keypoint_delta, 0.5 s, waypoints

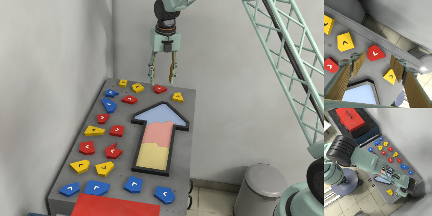R 63 818 1316, 1 100 -1, 97 -1 24, 77. Base. Camera 886, 5 60 80, 100 -8 0

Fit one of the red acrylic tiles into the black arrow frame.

R498535498497500505498502503 B500500500
